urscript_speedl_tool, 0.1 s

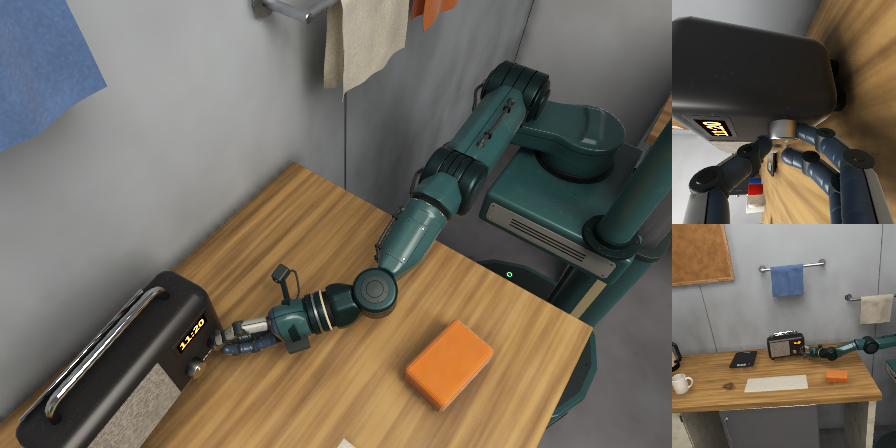R -168 657 292, -95 17 -25, 12 97 22, 13, tips 0 -17 122, 10 17 123, -10 4 118. Camera 714, -1 79 61, 100 1 0

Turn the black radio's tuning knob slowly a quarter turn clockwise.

speedl(in_tool([0.000, 0.000, 0.000, 0.00, 0.00, 0.00]), a=5)
rq_move(255)
set_thumb([0.000, 0.000, 0.000])
set_index([0.000, 0.000, 0.000])
set_middle([0.000, 0.000, 0.000])
